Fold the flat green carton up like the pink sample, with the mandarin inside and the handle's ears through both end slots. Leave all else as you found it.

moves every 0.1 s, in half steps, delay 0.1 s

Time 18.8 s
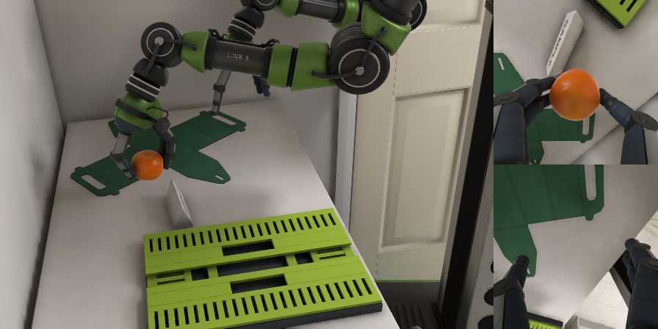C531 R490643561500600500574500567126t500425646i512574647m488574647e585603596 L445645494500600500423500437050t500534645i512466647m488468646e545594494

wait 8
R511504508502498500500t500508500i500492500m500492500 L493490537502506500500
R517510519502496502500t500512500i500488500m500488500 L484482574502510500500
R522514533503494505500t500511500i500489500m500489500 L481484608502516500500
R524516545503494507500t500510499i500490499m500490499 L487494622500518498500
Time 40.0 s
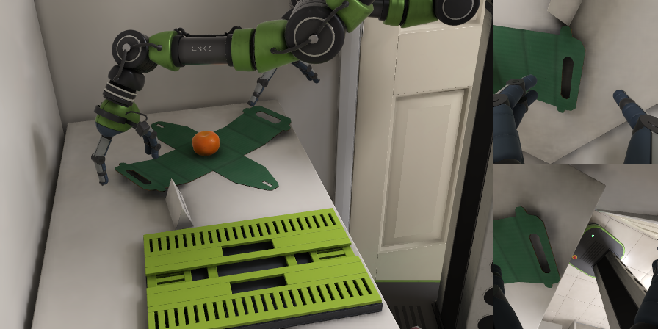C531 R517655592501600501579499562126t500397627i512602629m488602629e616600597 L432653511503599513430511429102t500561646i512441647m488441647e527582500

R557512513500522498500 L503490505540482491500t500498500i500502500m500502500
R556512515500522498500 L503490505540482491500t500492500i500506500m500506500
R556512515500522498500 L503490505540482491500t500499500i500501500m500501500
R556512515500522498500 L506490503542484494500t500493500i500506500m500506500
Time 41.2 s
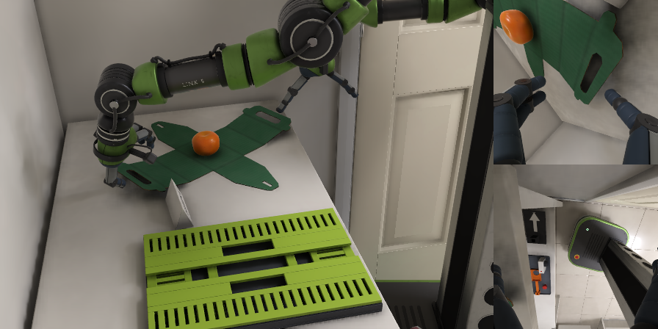C531 R537666596503600500593497536126t500397627i512602629m488602629e637592593 L434656515507573568450561439081t500549646i512452647m488451647e522579488

R471512472 L534510527504502499500
R470494468 L537492530
R470478468 L539478532500502498500
R469462470 L535462529501508496500
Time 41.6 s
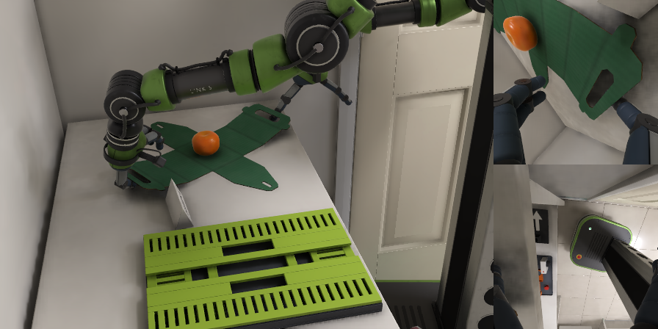C531 R533668591503600501593497536126t500397627i512602629m488602629e633594598 L439657519508571570450564441081t500550646i512452647m488451647e525581488

R469454472 L534452527501514494500
R472454476500498500500 L528452522501518494500t500501499
R475456481500496500500 L527456519501516494500
R481460484500494500500 L525460517501514496500
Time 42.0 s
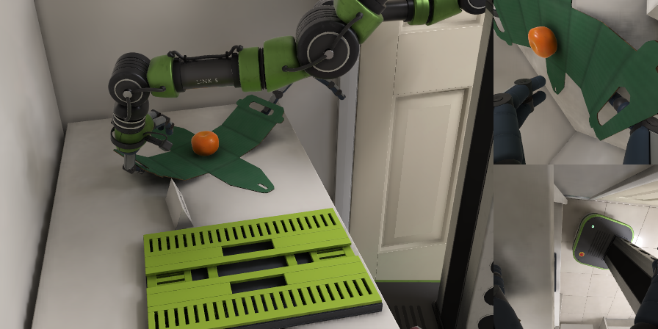C531 R528662587503600501593497536126t500397627i512602629m488602629e629596602 L444650523515571569448565445082t500550645i512452647m488451647e530585490

R480462486500494500500 L523462517499512496500
R481464484500494500500 L525462517499512496500t500499500
R477466483500494500500 L525464519498512498500t500498500
R475466483500494500500t500500499 L526466521498512498500
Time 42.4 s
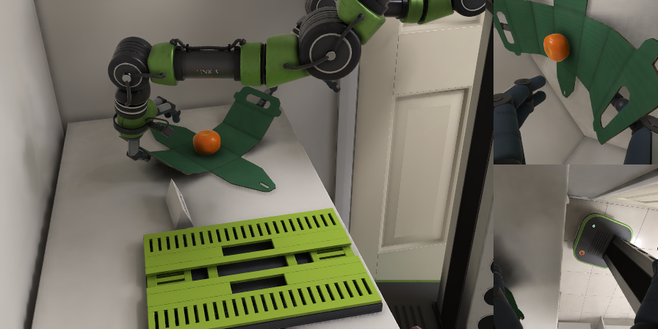C531 R524656585503600501592497539126t500397627i512602629m488602629e625597602 L448644525521571567446566448083t500552645i512452647m488451647e531586491

R473466481500494500500 L528464524496512497500t500497501
R463462472500492500500 L539458532494514497500
R452458464500490500500t500497497 L549454540494518497500
R441458456500490500500t500495496 L560452550494520497500
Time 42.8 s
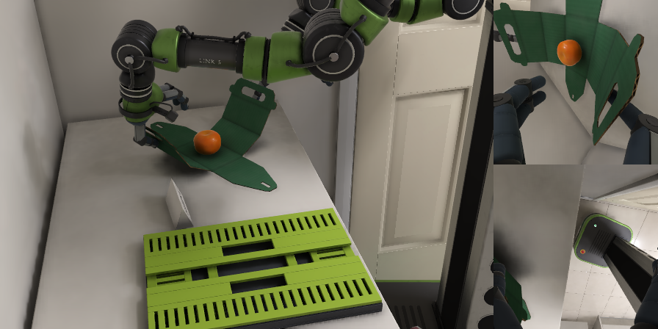C531 R519650581503600501591497542126t500401630i512602629m488602629e620599603 L452639529527572564443565450082t500550646i512452647m488451647e533587493

R436464451500488500500t500494495 L563454553493522497500
R434478451498488502500t500494495 L565462555493522497500
R434490451497488504500 L565468555493522497500
R438502453497488506500 L565478555494516497500
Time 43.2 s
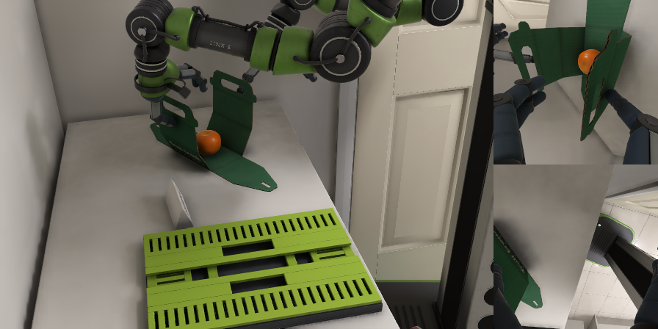C531 R509645574503600501588497548126t500397626i512602629m488602629e607602602 L462632538535574557438564454081t500550646i512452647m488451647e538590497

R445508459497490506500 L563486555494508501500
R466516473497492506500 L549494544484502509500
R488520490497496506500 L530500532472496517500
R504524503497498507500 L517506519463494523500
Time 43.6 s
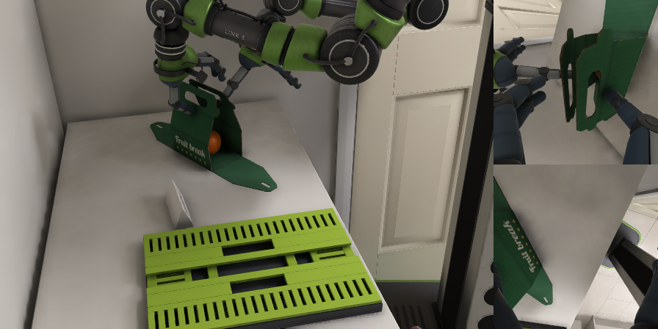C531 R500647568500600500585500553126t500395625i512602629m488602629e598603600 L471630545536578551435560453081t500550646i512452647m488451647e543592500

R510526510497500506500t500500499 L510510514460494527500
R512526510495500505500t500500499 L506512511458494527500
R513522509497500506500t500500499 L502512509458496527500
R511516508497500506500t500497497 L501514506458496527500
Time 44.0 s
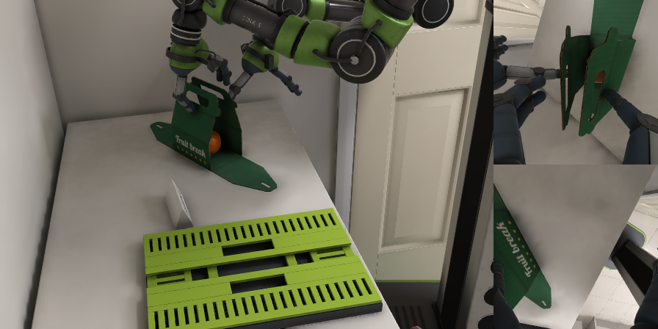C531 R501651569497600497585504553126t500400629i512602629m488602629e601603601 L472632548522592533430539440081t500549646i512452647m488451647e548594504

R509510506497500506500t500495495 L501516504458498529500t500500499
R507508505497500506500t500494495 L500518502458498529500
R511504508497500506500t500493494 L498516500460498527500t500501500
R534500527 L498510498472498519500t500501500
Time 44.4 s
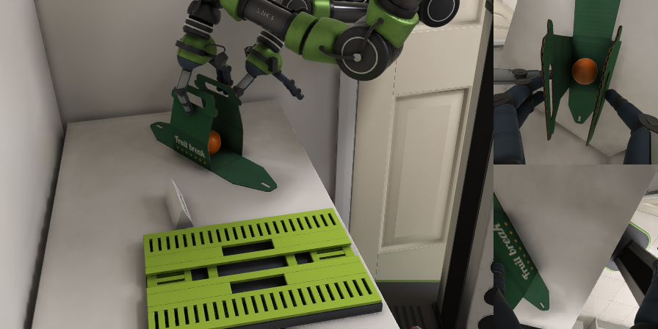C531 R502653570494600496585508553126t500399628i512602629m488602629e605603601 L471635548507599511427513433081t500549645i512452647m488451647e552595508

R554494545t500495495
R551492544t500498498
R534494527t500501500
Rt500501501
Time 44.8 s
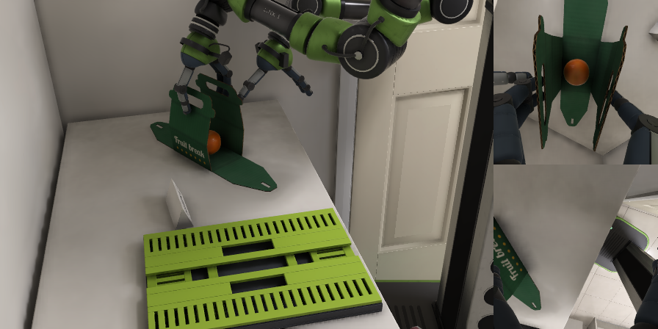C531 R509652576493600495584509553126t500396626i512602629m488602629e613601602 L471636547501600501427502432083t500551645i512451647m488451646e553595510

hold
hold
hold
R497494504t500509506i500490505m500491505 L500496498i500508500m500509500
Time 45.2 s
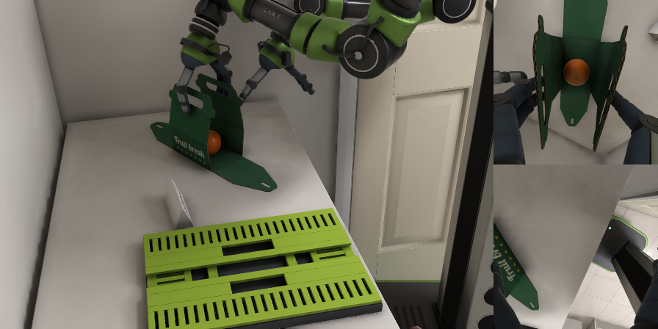C531 R510652577493600495585509553126t500397627i512602629m488602629e614601601 L471636547501600501427502432083t500551645i512451647m488451646e553595510

R494490511500498498500t500513509i500487508m500487508 L500494498i500512500m500512500
R489486516501498496500t500512508i500488507m500488507 L499492496i500512500m500512500
R486484518t500511508i500488508m500489508 L499492496500500498500i500512500m500512500
R485484515503498496500t500513509i500487509m500488508 L499496496i500512500m500512500
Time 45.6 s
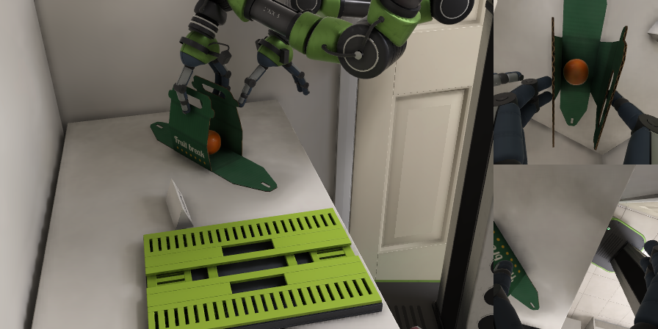C531 R508651579494600495584508553126t500410636i512588637m488589637e612601600 L471635547501600501427502432071t500551645i512463647m488463647e553595510

R485484515503498496500t500512508i500488508m500488508 L500500498i500512500m500512500
R487484516503498494500t500513506i500488506m500486506 L500504498i500512500m500512500
R488484518501498494500t500513504i500487504m500487504 L502504498502500500500i500513500m500512500
R486484518t500511502i500489502m500489502 L502504498i500513500m500512500
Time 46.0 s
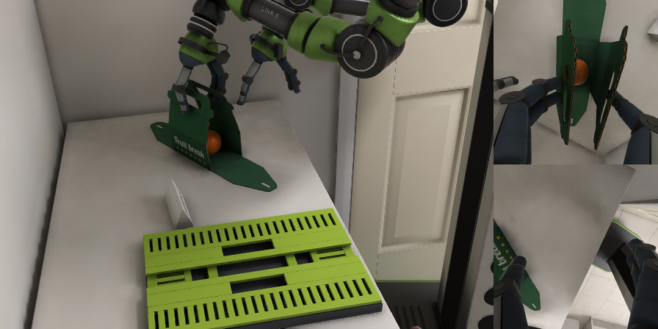C531 R506649582496600496584505554126t500424644i512576645m488575645e609602599 L470635547502600501427502432059t500551645i512474647m488474647e553594511

R487484516501498496500t500513501i500488501m500488501 L502506498i500513500m500513500
R487484516501498496500t500512500i500488500m500487500 Lt500494500i500501499m500501499
R487484516503498494500t500511500i500488500m500488500 Lt500487500i500501498m500502498
R487484516t500511500i500489500m500488500 Lt500480499i500503497m500505496
